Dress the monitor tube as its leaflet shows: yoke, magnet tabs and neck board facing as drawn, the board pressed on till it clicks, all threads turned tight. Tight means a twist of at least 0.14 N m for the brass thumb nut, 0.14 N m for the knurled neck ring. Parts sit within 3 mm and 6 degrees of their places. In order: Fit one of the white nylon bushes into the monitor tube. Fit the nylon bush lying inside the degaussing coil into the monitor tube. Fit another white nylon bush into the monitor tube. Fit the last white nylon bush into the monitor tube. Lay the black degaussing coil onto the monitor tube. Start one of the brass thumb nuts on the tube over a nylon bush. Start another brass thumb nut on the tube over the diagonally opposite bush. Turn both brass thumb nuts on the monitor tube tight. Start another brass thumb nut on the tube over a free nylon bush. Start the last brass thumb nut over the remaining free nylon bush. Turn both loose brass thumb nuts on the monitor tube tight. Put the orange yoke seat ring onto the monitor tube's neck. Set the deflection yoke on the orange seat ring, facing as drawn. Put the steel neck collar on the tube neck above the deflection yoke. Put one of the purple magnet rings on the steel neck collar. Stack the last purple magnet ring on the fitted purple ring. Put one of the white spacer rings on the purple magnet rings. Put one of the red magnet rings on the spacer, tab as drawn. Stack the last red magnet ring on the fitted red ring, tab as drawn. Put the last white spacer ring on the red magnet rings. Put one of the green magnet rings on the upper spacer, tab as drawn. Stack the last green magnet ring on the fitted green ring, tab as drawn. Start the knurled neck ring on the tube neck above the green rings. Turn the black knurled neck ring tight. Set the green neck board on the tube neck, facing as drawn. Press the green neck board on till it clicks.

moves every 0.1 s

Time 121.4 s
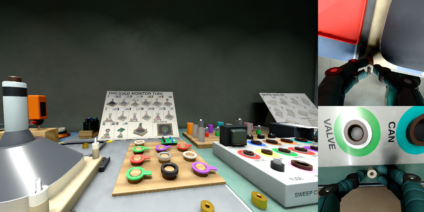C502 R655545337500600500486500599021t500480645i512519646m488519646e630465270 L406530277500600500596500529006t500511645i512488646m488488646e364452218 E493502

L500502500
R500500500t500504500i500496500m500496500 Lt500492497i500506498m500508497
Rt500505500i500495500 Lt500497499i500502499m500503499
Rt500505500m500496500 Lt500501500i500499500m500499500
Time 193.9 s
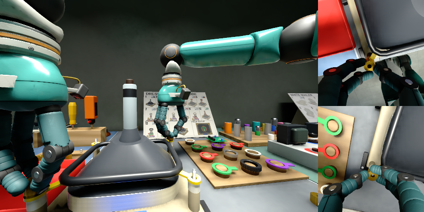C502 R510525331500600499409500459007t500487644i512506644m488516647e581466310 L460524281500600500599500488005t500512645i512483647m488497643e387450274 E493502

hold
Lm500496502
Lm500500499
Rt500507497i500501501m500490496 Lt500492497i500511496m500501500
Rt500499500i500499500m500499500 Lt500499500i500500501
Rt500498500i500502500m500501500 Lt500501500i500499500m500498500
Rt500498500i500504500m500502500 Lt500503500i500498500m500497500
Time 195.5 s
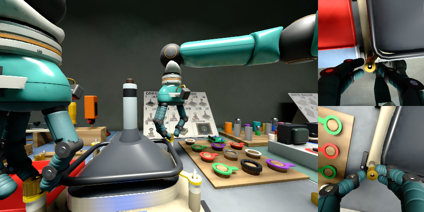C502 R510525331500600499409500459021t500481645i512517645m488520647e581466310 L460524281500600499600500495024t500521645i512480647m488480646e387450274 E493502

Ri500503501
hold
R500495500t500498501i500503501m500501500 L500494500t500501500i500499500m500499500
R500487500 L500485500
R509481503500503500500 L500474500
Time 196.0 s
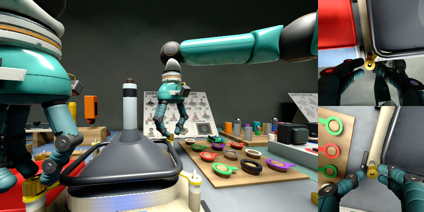C502 R510523331500600499409500459025t500479646i512520646m488521647e581465310 L460521281500600499600500495025t500521645i512479647m488479647e387449273 E493502

R525480508500508500500t500499500 L500464500e499479489
R540483513500512500500 L500463500
R551487516500515500500 L501470500
R557491518500517500500i500501500e539494480 L500482500500500500500
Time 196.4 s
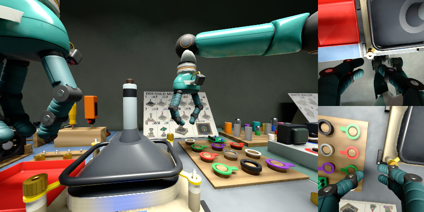C502 R526515337500600499403500474026t500478646i512520646m488521647e593461305 L460507281500600500600500495026t500522645i512479647m488479647e387441269 E493502

R559493519500517500500e536493479
R559494520500517500500e531494479 L500499500
R558494519500517500500
R558495519500517499500
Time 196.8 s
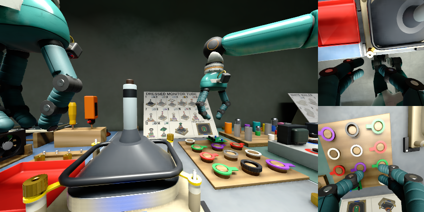C502 R552513345499600499400499500026t500478646i512521646m488521647e607459296 L460505281500600500600499495026t500522645i512479647m488479647e387441268 E493502

R558496519500517499500
R559497519500517500500
R559497519501517500500
R558498519501517499500e509497490
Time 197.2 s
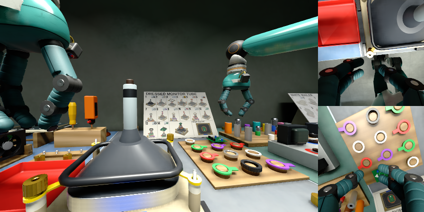C502 R578511353499600499404499526026t500478646i512521646m488521647e615459289 L460505281500600500600500495026t500522645i512479647m488479647e387441269 E493502

R558499519500517499500e504497495
R555499519500516500500
R550501517500514500500
R539503513501510499500
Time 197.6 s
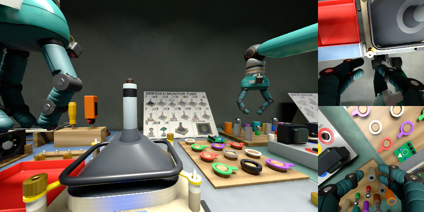C502 R602510361499600499413500548026t500478646i512521646m488521647e615459288 L460505281500600500600500495026t500522645i512479647m488479647e387440269 E493502

R526505508
R514504505
hold
R501501501
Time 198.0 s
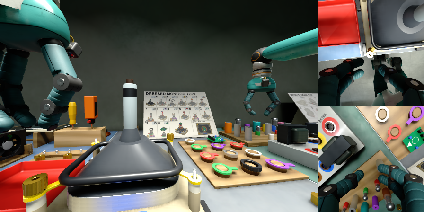C502 R610512363500600500414500552026t500478646i512521646m488521647e615460289 L460505281500600500600500495026t500522645i512479647m488479647e387440269 E493502

hold
hold
hold
B499498502
B499495504
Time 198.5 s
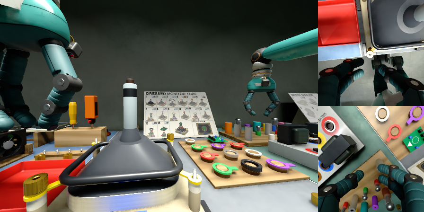C502 R610512364500600500414500552026t500478646i512521646m488521647e615460289 L460505281501600500600499495026t500522645i512479647m488479647e387440269 E493502

B498492506
B498489507
B497487509
B497484511
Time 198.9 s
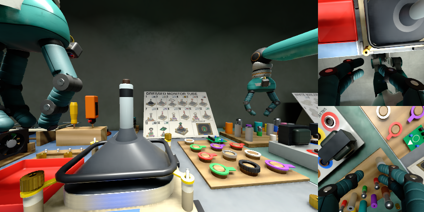C502 R610512364500600500414500552026t500478646i512521646m488521647e614460289 L460505281500600500600500495026t500522645i512479647m488479647e386440269 E493502

B496482513
B496480515
B495478517
B495475518
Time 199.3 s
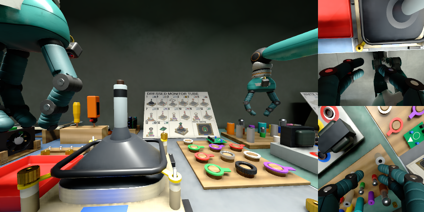C502 R610512364500600500414500552026t500478646i512521646m488521647e614460289 L460505281501600500600499495026t500522645i512479647m488479647e386440270 E493502

B494473519
B494471521
B494470522
B494468523
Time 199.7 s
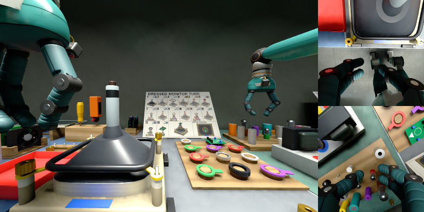C502 R610512364500600500414500552026t500478646i512521646m488521647e614460289 L460505281500600500600500495026t500522645i512479647m488479647e385441270 E493502

B493467525
B493465526
B493464526
R500500500 L500500500 B492463527
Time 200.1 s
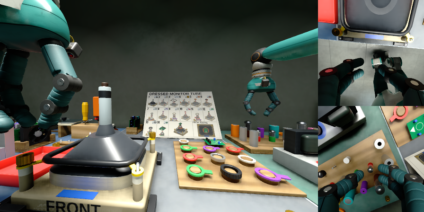C502 R610512364500600500414500552026t500478646i512521646m488521647e614460288 L460505281500600500600500495026t500522645i512479647m488479647e385441270 E493502

B492462528
B492461528
B492460528
B492460529
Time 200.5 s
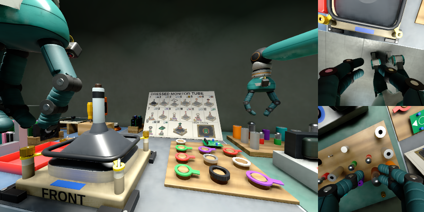C502 R610512363500600500414500552026t500478646i512521646m488521647e613460288 L460505281500600500600500495026t500522645i512479647m488479647e385441270 E493502

B492460530
B492460529
B492460529
B492461529
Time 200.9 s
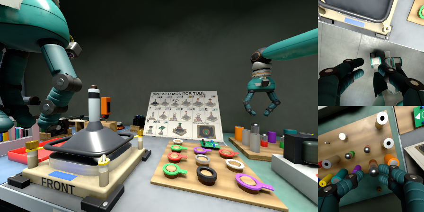C502 R610512363500600500414500552026t500478646i512521646m488521647e613460288 L460505281500600500600500495026t500522645i512479647m488479647e385441270 E493502

B493461528
B493462527
B492463527
B492464527
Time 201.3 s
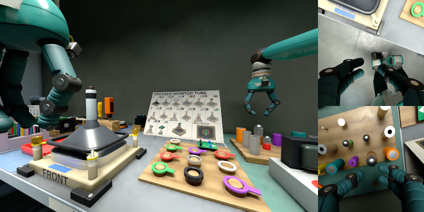C502 R610512363500600500414500552026t500478646i512521646m488521647e614460288 L460505281500600500600500495026t500522645i512479647m488479647e385441270 E493502

B493465526
B493466525
B494467523
B494469522
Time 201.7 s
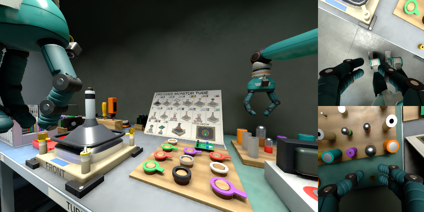C502 R610512363500600500414500552026t500478646i512521646m488521647e614460289 L460505281500600500600500495026t500522645i512479647m488479647e385441270 E493502

B494471521
B494474520
B495476518
B495477516
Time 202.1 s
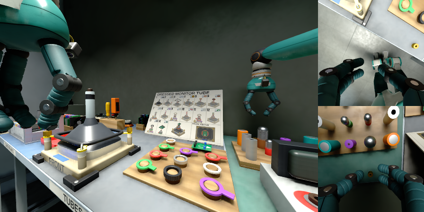C502 R610512363500600500414500552026t500478646i512521646m488521647e614460289 L460505281500600500600500495026t500522645i512479647m488479647e386441269 E493502

B496479515
B496482513
B497485511
B497487509
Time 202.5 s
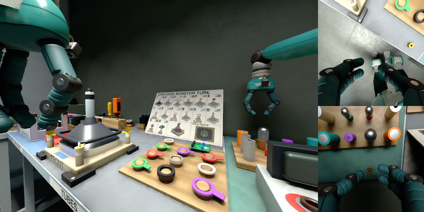C502 R610512363500600500414500552026t500478646i512521646m488521647e614460289 L460505281500600500600500495026t500522645i512479647m488479647e386441269 E493502

B498489508
B498492506
B499495504
hold
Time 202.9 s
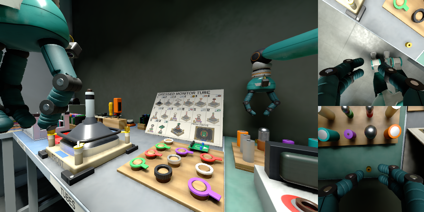C502 R610512363500600500414500552026t500478646i512521646m488521647e615460289 L460505281500600500600500495026t500522645i512479647m488479647e386441269 E493502

hold
hold
hold
R501501500500499500500 L501501500
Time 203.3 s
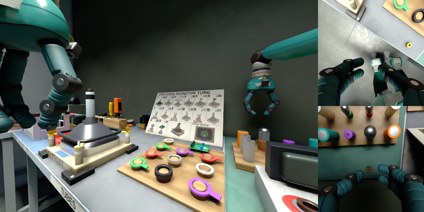C502 R610512363500600500414500551026t500478646i512521646m488521647e615460289 L460505281500600500600500495026t500522645i512479647m488479647e387441269 E493502

R503506503501494499500 L507505501
R506514506501487498500 L515510502
R511525511502478497500 L525517503
R516533514504470496500 L533524504
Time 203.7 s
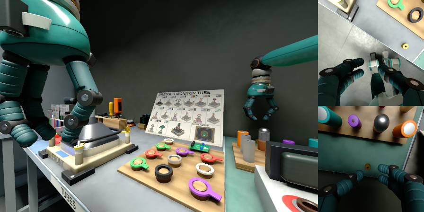C502 R613520367503600503404502528026t500478646i512521646m488521647e614463291 L468511282500600500600500495026t500522645i512479647m488479647e393442275 E493502

R516537514505467496500 L538528505
R514536512505468497500 L541529505e545511532
R510529509504476497500 L541530504501500500500e546510528
R506520505502486498500 L541530504
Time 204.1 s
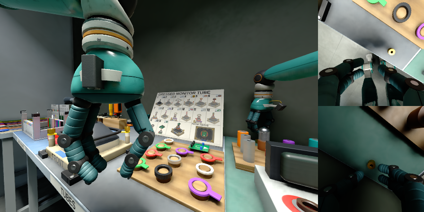C502 R619534372505599510401506488026t500478646i512521646m488521647e614470291 L486524284500600500600500495026t500522645i512479647m488479647e411446289 E493502

R502510502501493499500 L538529504
R500502501501498500500 L534526504
L526520503
R500500499 L517513502
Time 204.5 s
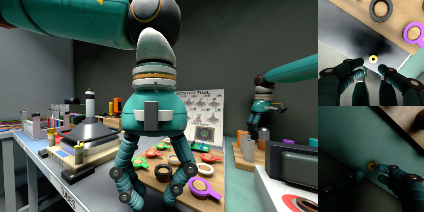C502 R619535372505599511401507485026t500478646i512521646m488521647e614471291 L499533286500600500600500495026t500522645i512479647m488479647e427454296 E493502

L508506501
hold
L500500500
hold
R500501500 L500501500
R500506501 L499506500
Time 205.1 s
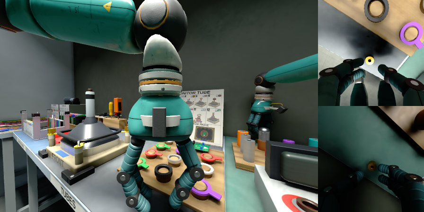C502 R619535372505599511401507485026t500478646i512521646m488521647e615471291 L500535286500600500600500495026t500522645i512479647m488479647e430455297 E493502

R500512502 L499512501
R500517502 L499516501
R500519502 L500517501
R501516502 L500515500
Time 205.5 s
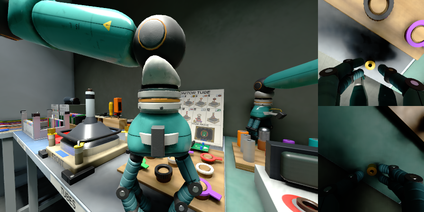C502 R619542372505599511401507485026t500478646i512521646m488521647e614474292 L500541286500600500600500495026t500522645i512479647m488479647e430459298 E493502

R500510501 L500510500
R500505500 L500505500
hold
hold
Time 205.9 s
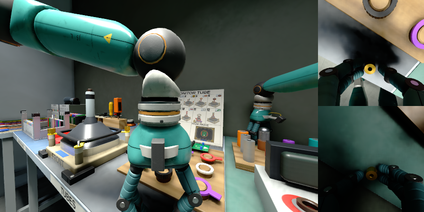C502 R619545373505599511401507485026t500478646i512521646m488521647e613476292 L500544286500600500600500495026t500522645i512479647m488479647e430461298 E493502

Rt500504500i500496500m500494499 Lt500497500i500504500m500504500
Rt500505500i500490500 Lt500496500i500505500m500505500
Rt500505500i500496500m500494500 Lt500496500i500505500m500505500
Rt500505500i500495500m500495500 Lt500496500i500505500m500505500
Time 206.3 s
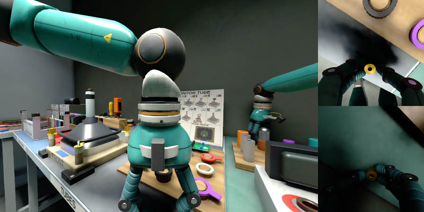C502 R619545373505599511401507485016t500482646i512515647m488515647e613476292 L500544286500600500600500495017t500518645i512483647m488484647e430461298 E493502

Rt500505500i500496500m500496500 Lt500496500i500505500m500505500
Rt500504498i500496499m500498499 Lt500496500i500504500m500504500
Rt500508496i500493497m500494497 Lt500499499i500502499m500501499
Rt500512494i500490496m500491496 Lt500494498i500505498m500504498
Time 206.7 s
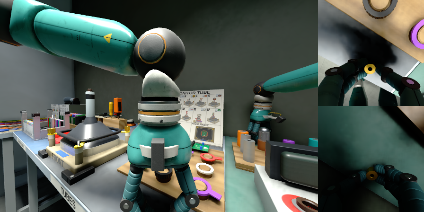C502 R619545373505599511401507485012t500484645i512514646m488514646e613476292 L500544286500600500600500495013t500516645i512486647m488486646e430461298 E493502

Ri500491496 Lt500489495i500508496m500508496
Rt500512495i500490496m500491496 Lt500488495i500509496m500508497
Rt500511496m500491497 Li500510496m500509497
Li500509497
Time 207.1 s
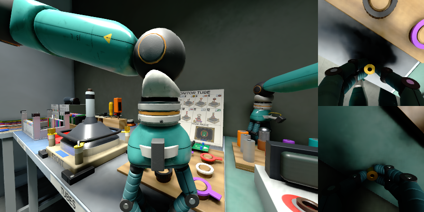C502 R619545373505599511401507485011t500485645i512513646m488514646e613476292 L500544286500600500600500495009t500514644i512487646m488487646e430461298 E493502

hold
hold
R500490500e499491501 L500491500e500490500
R500479499500498500500 L499482500500499500500
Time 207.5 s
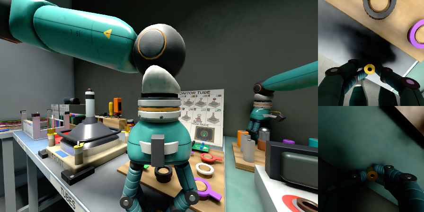C502 R619542373505599511401507484011t500485645i512513646m488514646e613475292 L500541286500600500600500495009t500514644i512487646m488487646e430460298 E493502

R502466492500488500500 L495479500500488500500
R501458484500477500500 L490482500500476500500
R494450477500469500500 L486483501500468500500
R485449471500465500500 L482485502500463500500
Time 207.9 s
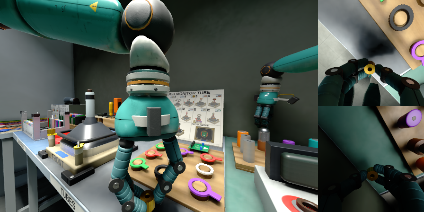C502 R617523365501599512414507450011t500485645i512513646m488514646e620466285 L495534286500600500595500533009t500514644i512487646m488488646e425455296 E493502

R476451468500464500500 L480486502500462500500e479485491
R469456466500464500500 L479486501500462500500e478485490
R462463465500464500500 L479486501500462500500e479487489
R458470464499464500500 L479487502500462500500e480487488
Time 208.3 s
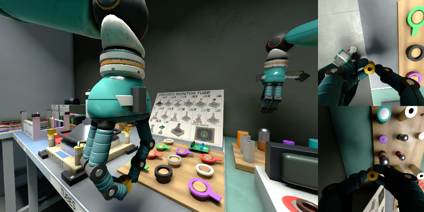C502 R603506350495599511452507413011t500486645i512513646m488514646e626457274 L486528287500600500561500579009t500514644i512487646m488487646e416449292 E493502

R454476464499464500500 L479488502500462500500
R452480464499464501500 L479488502500462500500
R450487463499463501500 L478488502500462500500
R448492463499463500500 L478488502500462500500e479489484
